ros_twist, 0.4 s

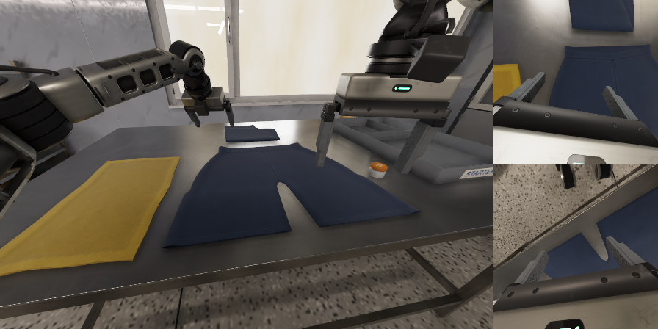R 385 -121 201, 0 0 -100, 0 100 0, 110. L 652 219 170, 54 -3 -84, 2 -100 5, 110. Base. Head 10 30. Camera 129 16 326, 85 15 -50, 17 -98 0

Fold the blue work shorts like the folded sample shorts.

right_twist: {linear: {x: 0.000, y: 0.000, z: 0.000}, angular: {x: 0.00, y: 0.00, z: 0.00}}
right_gripper: {position: 0.110}
left_twist: {linear: {x: 0.008, y: 0.014, z: 0.000}, angular: {x: 0.10, y: -0.02, z: 0.10}}
left_gripper: {position: 0.110}
cmd_vel: {linear: {x: 0.000, y: 0.000}, angular: {z: 0.000}}
head: {pan: 0.00, tilt: 0.00}
